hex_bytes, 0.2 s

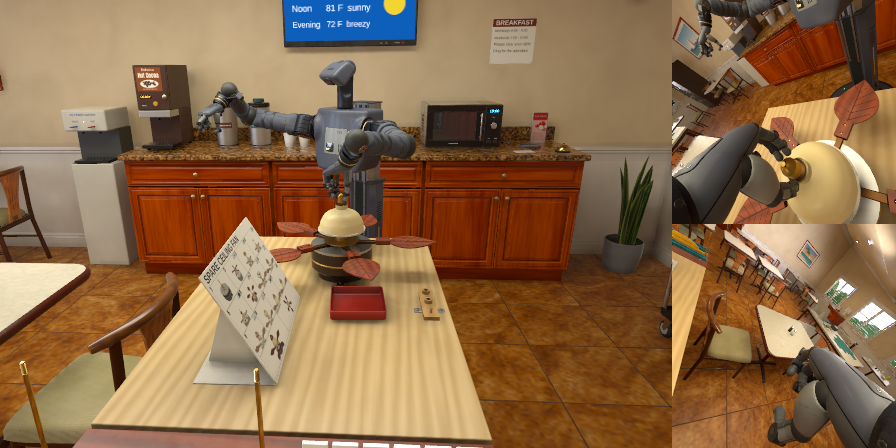R -546 262 2011, -11 99 -13, -63 -17 -76, 29, tips 16 16 107, 16 77 108, 6 44 74, -10 40 66, -22 39 59. L 9 402 1485, -1 100 0, 59 1 -81, 34, tips 15 -22 125, 24 -71 126, 6 -71 125, -10 -40 66, -21 -39 59. Base. Camera 1437, 0 32 95, 100 1 0

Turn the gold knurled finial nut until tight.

800800800800800800B0780080080080080080080080080080080080080080080080380177B7F27FF80F82C7FD86A7FE80279A80080078780D800800800800800800800800800
